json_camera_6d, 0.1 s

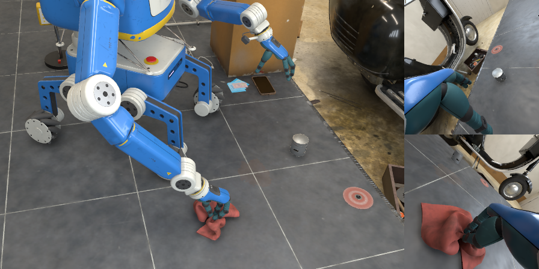R 38 242 1336, -6 77 64, 99 -6 16, 0, tips 17 37 125, 22 51 126, 4 46 124. L 259 -222 1596, -6 77 64, -94 -25 22, 96, tips 15 12 123, 21 -106 124, 4 -106 125. Base. Camera 1070, 5 -77 -64
{"right": {"position": [0.038, 0.242, 1.336], "rotation": [-0.161, -0.637, 0.754, 0.985, -0.057, 0.163], "gripper": 0.000, "thumb": [0.017, 0.037, 0.125], "index": [0.022, 0.051, 0.126], "middle": [0.004, 0.046, 0.124]}, "left": {"position": [0.259, -0.222, 1.596], "rotation": [-0.329, 0.589, -0.738, -0.943, -0.251, 0.219], "gripper": 0.096, "thumb": [0.015, 0.012, 0.123], "index": [0.021, -0.106, 0.124], "middle": [0.004, -0.106, 0.125]}, "base": [0.000, 0.000, 0.000]}

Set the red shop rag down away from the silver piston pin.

{"right": {"position": [0.038, 0.242, 1.336], "rotation": [-0.161, -0.637, 0.754, 0.985, -0.056, 0.163], "gripper": 0.000, "thumb": [0.016, 0.036, 0.124], "index": [0.021, 0.058, 0.125], "middle": [0.004, 0.059, 0.125]}, "left": {"position": [0.259, -0.222, 1.596], "rotation": [-0.329, 0.589, -0.739, -0.943, -0.251, 0.220], "gripper": 0.096, "thumb": [0.015, 0.012, 0.123], "index": [0.021, -0.106, 0.124], "middle": [0.004, -0.106, 0.125]}, "base": [0.000, 0.000, 0.000]}
